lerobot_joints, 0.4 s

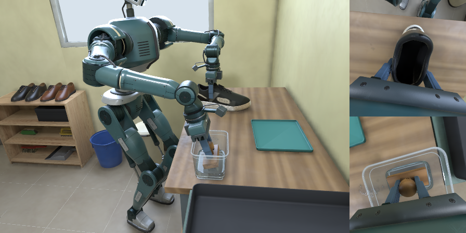R joints 83 56 -96 71 -88 60 -2, 585 -396 64, 29 10 -95, 29 -96 -2, 36. L joints 78 31 -88 108 -101 90 -94, 409 88 74, -1 1 -100, -17 99 1, 70. Torso joints 373. Base. Camera 853 -1054 517, -46 78 -42, 87 48 -7
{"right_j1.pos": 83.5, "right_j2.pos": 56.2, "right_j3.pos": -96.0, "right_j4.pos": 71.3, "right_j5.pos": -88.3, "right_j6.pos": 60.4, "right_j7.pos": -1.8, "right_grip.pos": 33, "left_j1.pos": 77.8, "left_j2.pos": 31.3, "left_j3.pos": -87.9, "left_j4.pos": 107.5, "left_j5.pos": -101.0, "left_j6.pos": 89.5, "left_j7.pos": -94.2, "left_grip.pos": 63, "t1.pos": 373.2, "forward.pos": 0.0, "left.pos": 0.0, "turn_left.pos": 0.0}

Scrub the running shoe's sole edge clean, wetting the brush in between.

{"right_j1.pos": 84.1, "right_j2.pos": 56.7, "right_j3.pos": -95.6, "right_j4.pos": 72.0, "right_j5.pos": -88.4, "right_j6.pos": 61.4, "right_j7.pos": -1.5, "right_grip.pos": 0, "left_j1.pos": 77.9, "left_j2.pos": 31.2, "left_j3.pos": -87.9, "left_j4.pos": 107.4, "left_j5.pos": -100.9, "left_j6.pos": 89.6, "left_j7.pos": -94.2, "left_grip.pos": 55, "t1.pos": 373.2, "forward.pos": -0.1, "left.pos": 0.0, "turn_left.pos": 0.0}
